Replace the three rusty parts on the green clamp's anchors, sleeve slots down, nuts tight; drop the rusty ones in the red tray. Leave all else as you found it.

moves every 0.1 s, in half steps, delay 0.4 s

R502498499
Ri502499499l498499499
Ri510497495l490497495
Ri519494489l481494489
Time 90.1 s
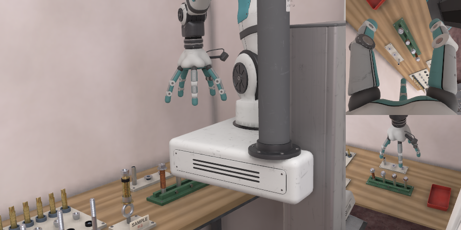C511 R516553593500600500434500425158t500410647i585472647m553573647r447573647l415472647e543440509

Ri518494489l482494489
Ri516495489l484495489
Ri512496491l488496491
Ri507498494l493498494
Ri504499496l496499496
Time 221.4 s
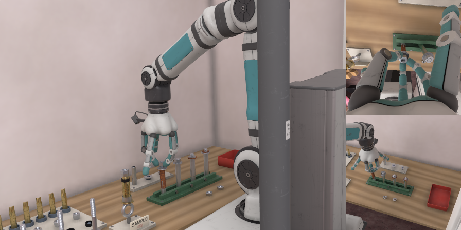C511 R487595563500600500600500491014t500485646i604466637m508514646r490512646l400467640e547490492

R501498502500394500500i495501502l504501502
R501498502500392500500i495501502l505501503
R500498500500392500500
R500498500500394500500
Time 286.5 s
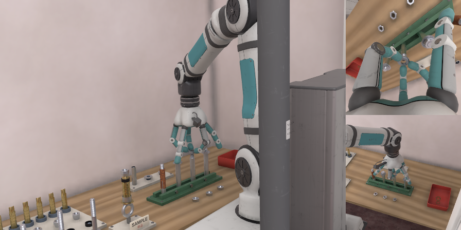C511 R511596586500600500429500571022t500481633i600467640m511515633r489515633l404469641e545491500

R502506499
R501506502
R501506502
R502506499
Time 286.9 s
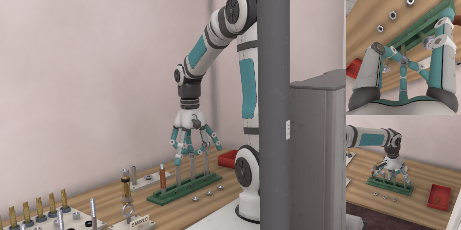C511 R510598586500600500429500571022t500481633i600467640m511515633r489515633l404469641e544491501

R502508499
Rt500502499i502499499m499499499r501499499
R502502499t500500499i501500500m500500501r501500500
Rt500499500m500501500r500501500
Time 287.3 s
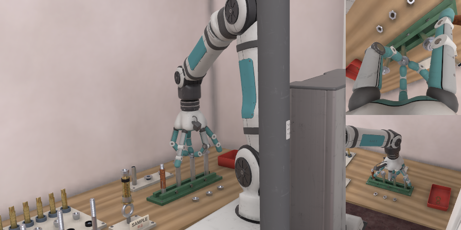C511 R510599586500600500429500571022t500481633i600467640m512515633r488515632l404469641e544491502

Rm501501500r499501500
Rt500497500i501500499m501502499r498502500l498499499
Rt500494500i506498495m503504500r497504500l491497494
Rt500493500i505498496m504506500r496506500l489496492
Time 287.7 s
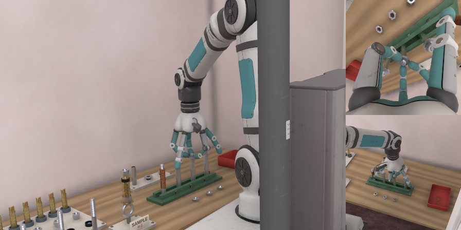C511 R511601586500600500429500571022t500481633i601467639m512516633r488515632l404469641e544491502

Ri511496491l489496492
Rm502503500l492497493
Ri508498494l494498495
hold
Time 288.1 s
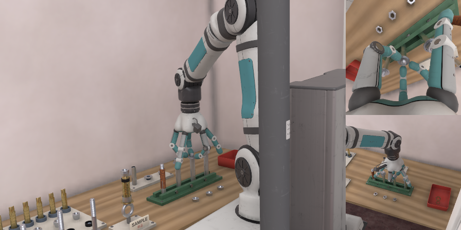C511 R511601586500600500429500571027t500478633i599468640m513517633r487517632l402468640e544491502

Ri504499497l497499498
Ri504498496
hold
hold
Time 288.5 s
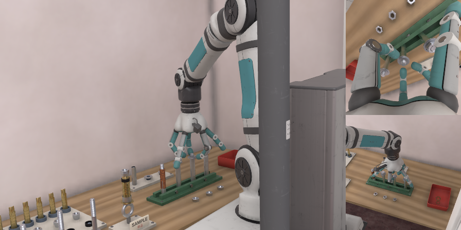C511 R511601586500600500429500571038t500473633i608465634m516522633r484522632l390464631e544491502

R500488500t500504500m498497500r502497500
R500476500t500501499m499499499r501499499
R495464494t500503498i500501500m498497498r502498498l502501502
R485458483t500502500i502500498m499498500r501499500l500500499
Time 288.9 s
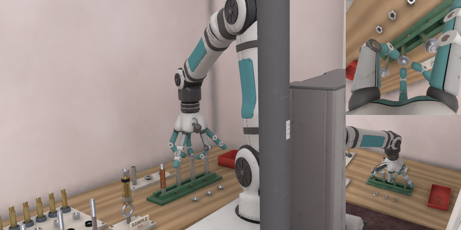C511 R511601586500600500429500571038t500473633i611464631m516522633r484522632l387463629e544491502

R466464463t500501500i502500498m500499500l500501500
R447476445t500502499i501500499m499498499r501498499l502501502
R437488435t500501501i503499497m499499501r501499501l499500499
R434496434t500501500m499500500r501500500
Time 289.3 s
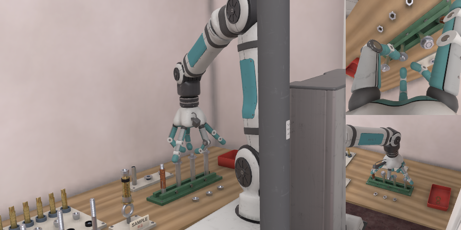C511 R510595585500600500429500571033t500476632i610464632m514520632r485520631l388464630e545491500

R441504439t500502499i501499499m498498499r501498499l503501503
R451506449t500499500i503499497m499500500r500500501l499499499
R467510465t500499501i504499496m500500501r500499501
R481514477t500499501r500500501
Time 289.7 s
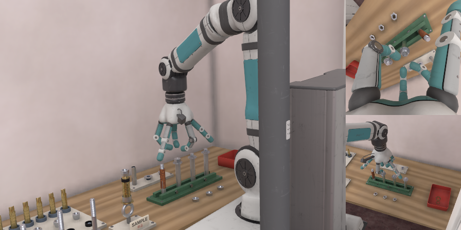C511 R500591575500600501429500571029t500478631i609465633m514518632r486519631l389464631e547490493

R492514489i504499496l497499497
R498512497i502499497
R501508502l497499497
R501504502
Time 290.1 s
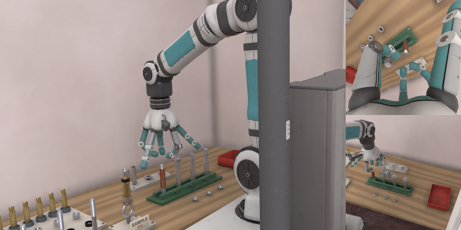C511 R488593564500600501430500571029t500477632i610465632m513518632r487518633l389464631e548490491

R503502500i502499498
Ri502499498
hold
hold
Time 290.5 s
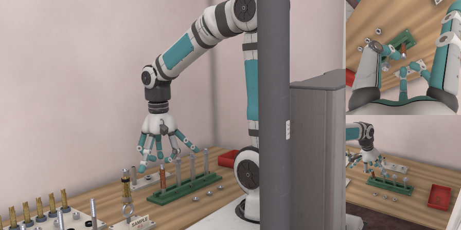C511 R487595563500600500429500571029t500477632i609465633m513518633r487518633l388464630e547490492

R503510500i505499496m500499500l499500499
R502520499t500502499i504499496m499498499r502498499
R500530500t500501500i504499496m499499500r501499500
R501530502m499499499r501499499
R503524500t500503498i498500502m498497498r502497498l500500499
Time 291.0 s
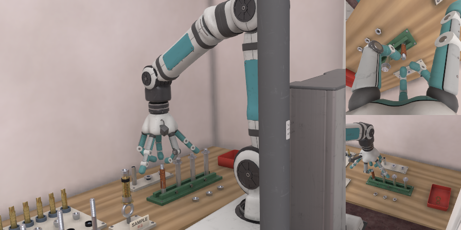C511 R487595563500600500429500571029t500477632i608465633m513518633r487518633l388464630e547490492

R502516499t500500501i501499499m500499500r500499500l498499498
R500508500t500502499i499500501m499498499r501498499l498499498
R501504502t500504498i497501503m498497498r502497498l501500500
Rt500500501i502500498m500501501r500501501l496499496
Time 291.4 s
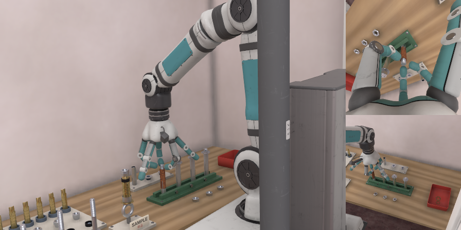C511 R487601563500600500429500571026t500478632i612464630m512517632r488517632l390464632e545490494

Ri503499497l496499496
Rt500499502m500501502r500501502
Rt500504501m498497501r502497501l496499496
Rt500505500
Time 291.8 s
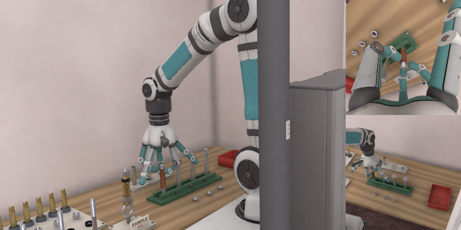C511 R487604563500600500429500571021t500481631i610464632m511515631r489515631l391464632e544490495

Rt500505500m497496500r503496500
Rt500505500m497496500r503496500
Rt500505500m497496500r503496500
Rt500501499m499499499r501499499
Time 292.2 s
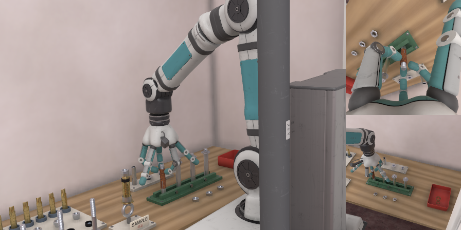C511 R487604563500600500429500571021t500481633i611464631m511515633r489515633l390464632e544490495

Rt500503496i500500499m498497496r502497497l498499498
Rt500506494i497501503m497495494r503495495l501500501
Rt500507494i494502505r503495495l504501504
Ri494502505m496495496l506502504
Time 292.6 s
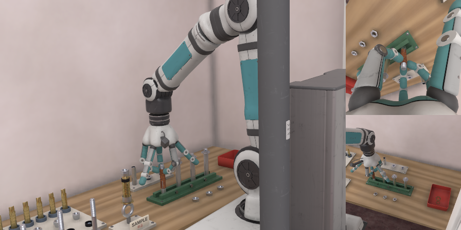C511 R487604563500600500429500571012t500486634i611464631m508512634r492512634l391465633e544490495

Rt500506496i494502505m497496497r503496497l506502505
Rt500504497i494502504m498497498r502497498l506502504
Ri496501503l506502504
Rm498496498l504501503
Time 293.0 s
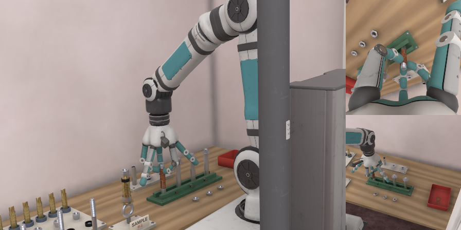C511 R487604563500600500429500571011t500486632i608465634m508511632r492511632l392465634e544490495

Ri501500499l504501503
hold
R502498499l499500499
R502492499i498501501
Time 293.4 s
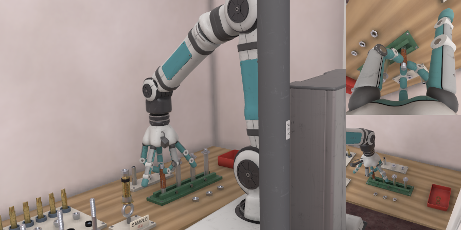C511 R487604563500600500429500571011t500487632i599468641m508512632r492511632l401468640e544490495

R503486500i496501502
R503476500
R503466500i495501502
R502454499i495502502
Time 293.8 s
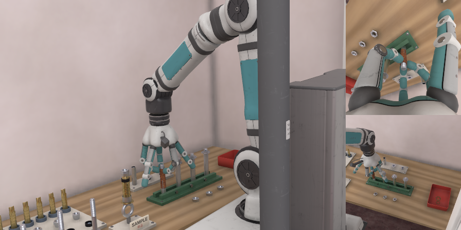C511 R487604563500600500429500571011t500486632i599468640m508511633r492511632l404469642e544490495

R500444500
R501430502i496501502
R504426502
R515440511
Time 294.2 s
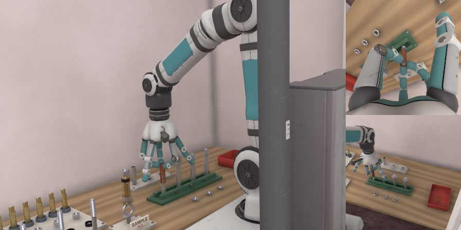C511 R487599563500600500429500571011t500486632i595469642m508511633r492511632l405469643e546490493

R530462528502502499500t500505497m497496496
R549478551507508500500t500506497m496495496r503496497
R567490565512512499500t500506496
R576496573514514499500t500504497m498496497r502497498
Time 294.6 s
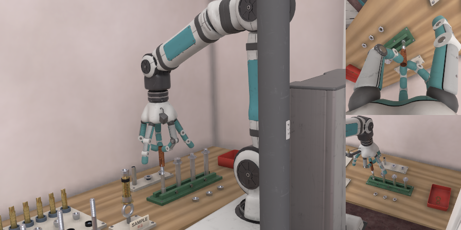C511 R487587563500600501429499571011t500486632i590471644m508511633r492511632l405469643e550490489

R577498575514516499500t500505496m497496497r502496497
R577500575516516501500t500506496m497495497
R579500574517516500500m496495496r503495496
R580500575517516500500
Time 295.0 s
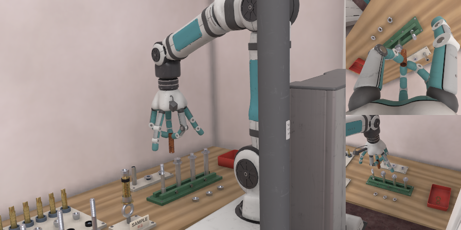C511 R497579573500600505433496574011t500487632i589471645m508511632r492511632l405469643e550490487

R578500576518516501500
R578500576518514501500
R577500575517514503500
R577500575517516503500
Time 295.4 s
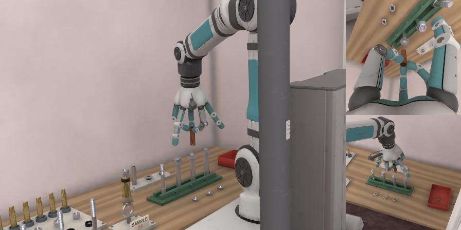C511 R514579589501599516442487581011t500487632i589471645m508511632r492511632l405469643e549490488

R578500576517516503500
R578500576518516504500
R576504573518516504500
R567522565518514504500
